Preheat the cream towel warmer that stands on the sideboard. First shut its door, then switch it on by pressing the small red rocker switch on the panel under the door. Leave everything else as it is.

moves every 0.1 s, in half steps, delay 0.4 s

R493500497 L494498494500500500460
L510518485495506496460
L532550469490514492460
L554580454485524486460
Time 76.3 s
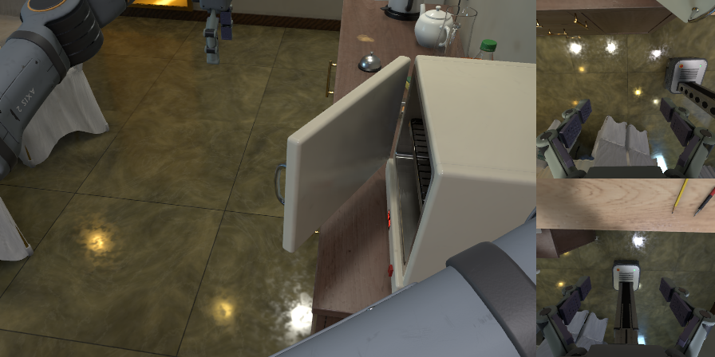C540 R531592272500600500484500401106e456562253 L475607473500600500484500401106e423571412

R493500497 L566596446481528481460
L569600440480532479460
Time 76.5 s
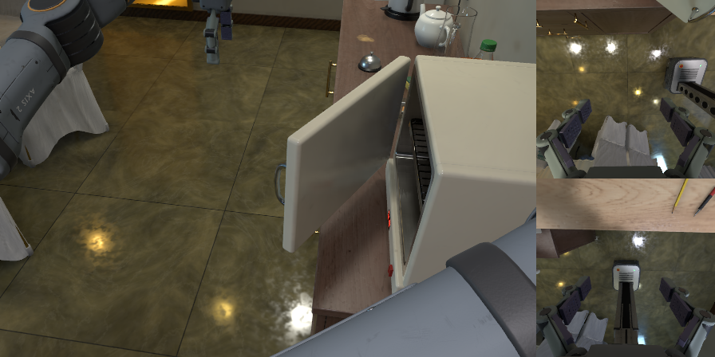C540 R531592272500600500484500401106e456563253 L475607472500600500483500401105e423571412

L568600438481532476460
L566600435480532475460
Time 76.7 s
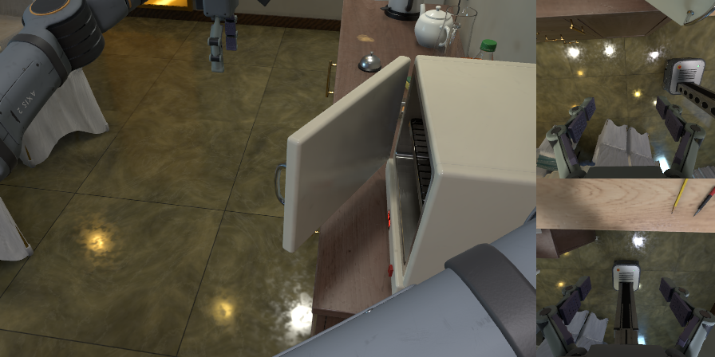C540 R531592272500600500484500401106e456563253 L480614469504600495477496403084e423575413

L565598433481532472460e509564499
L564598428482532471500e506558499
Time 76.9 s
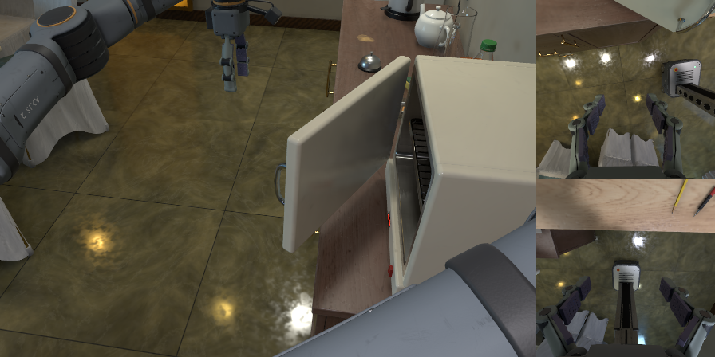C540 R531592273500600500484500401106e456563253 L486623465509599489468492406054e424581414

L563598429486532469500
L560598426487530466500
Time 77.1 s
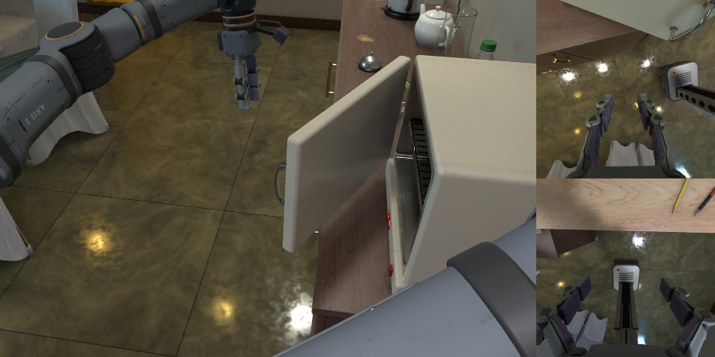C540 R531592272500600500484500401106e456563253 L493632460514597482458489410025e425587414

R492500498 L560596426488530465500
L558592425489528467500
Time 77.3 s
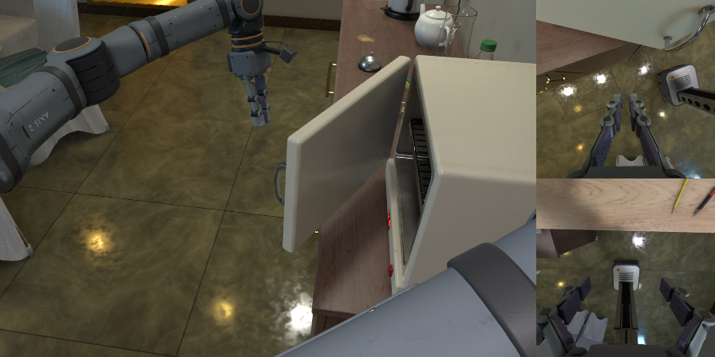C540 R531592272500600500484500401106e456563253 L499640454520595475449488415000e426591414

L558586425491526466500
L553574428494524466500
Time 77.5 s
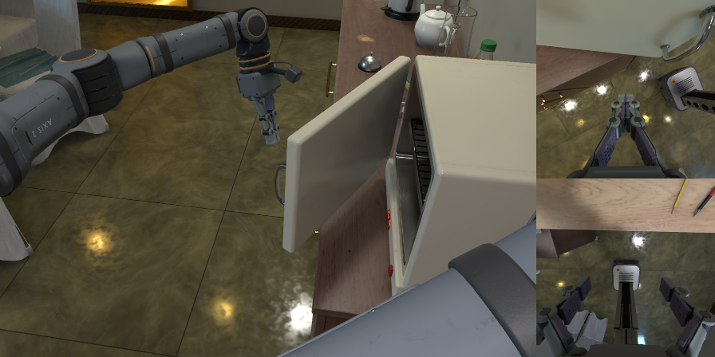C540 R531592272500600500484500401106e456563253 L505649448526592469440490421000e426597414

L544560438498522466500
L539538448501522467500
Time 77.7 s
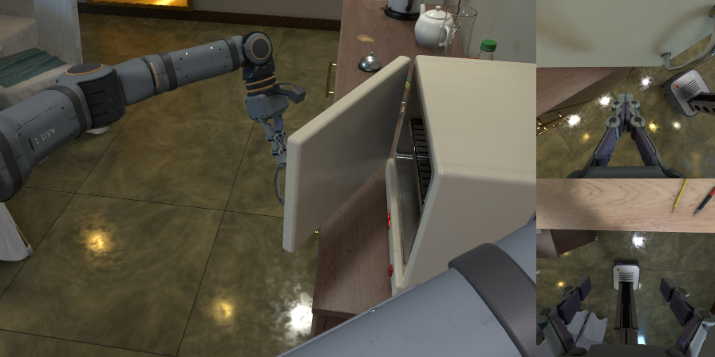C540 R531592272500600500484500401106e456563253 L510658442531588463432493427000e427603412

L537520457502520468500
L544508457505520469500
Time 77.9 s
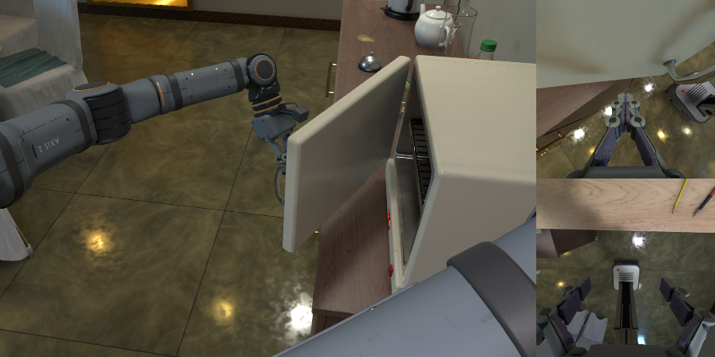C540 R531592273500600500484500401106e456563253 L515665436537583459427498432000e429609410

L555504452506518468500
L568504447510516466500
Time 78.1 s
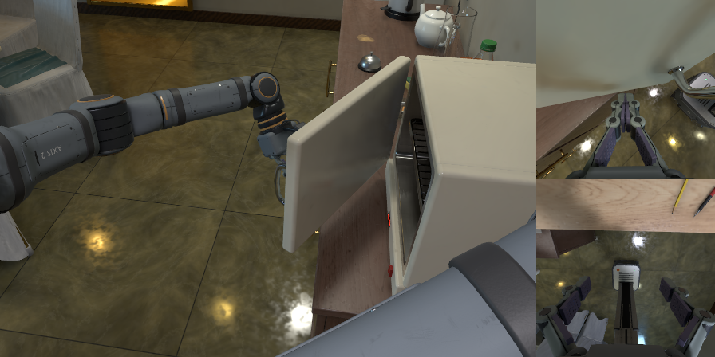C540 R531592272500600500484500401106e456563253 L519669431542579456422506437000e429613409

L576502445512514465500
L578500448516510465500
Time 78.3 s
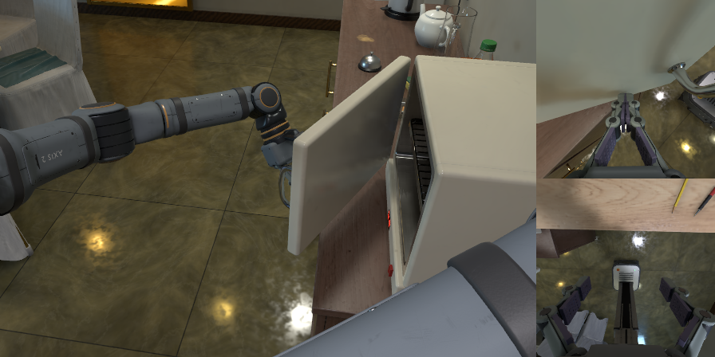C540 R531592273500600500484500401106e456563253 L523671428546576454420513442000e430615408

L577500453516508465500
L571500462519506465500
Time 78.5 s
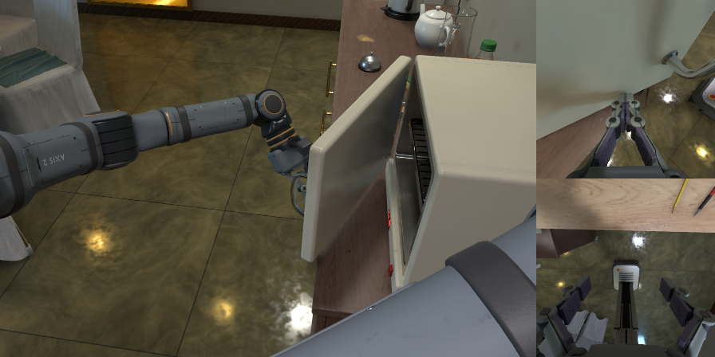C540 R531592273500600500484500401106e456563253 L529671424550572453418522447000e432618406

L563500469520506467500
L555500476520506471500
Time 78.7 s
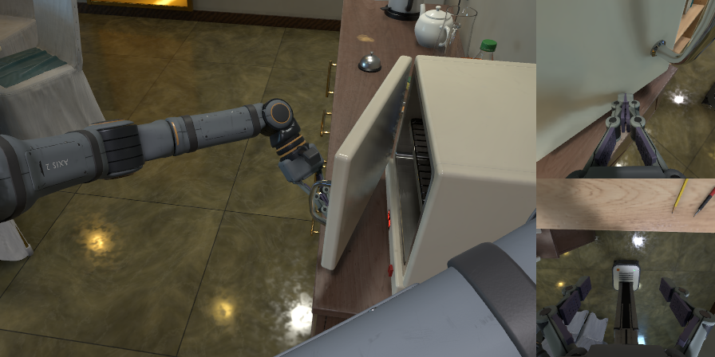C540 R531592272500600500484500401106e456563253 L536672419556569454419533451000e434621403

L547500481519506474500
L539502483518506475500
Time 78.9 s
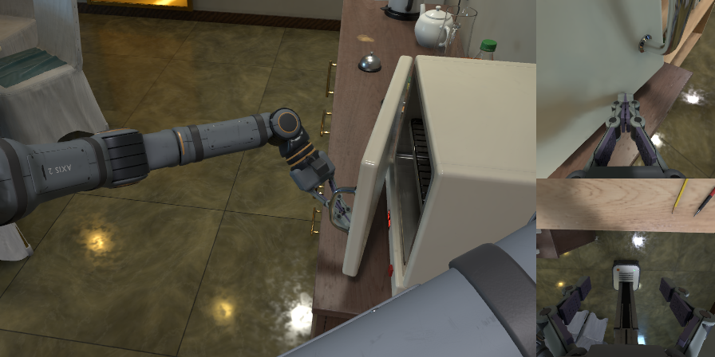C540 R531592272500600500484500401106e456563253 L543672416562565456422543455000e437624401

L534500487519504477500
L523500491515502482500
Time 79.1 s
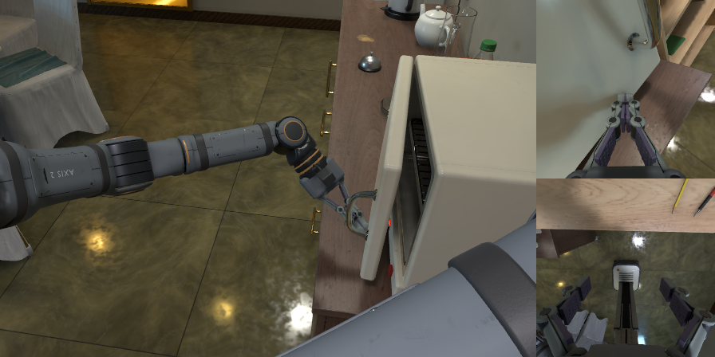C540 R531592273500600500484500401106e456563253 L548672413566562458425553459000e438626399

hold
hold
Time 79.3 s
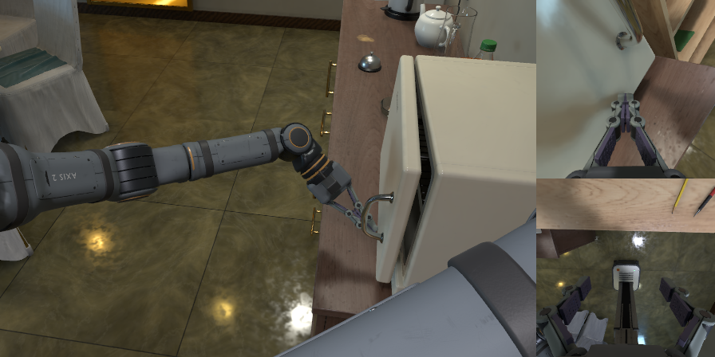C540 R531592272500600500484500401106e456563253 L552673412570559460429560464000e440627397

hold
hold
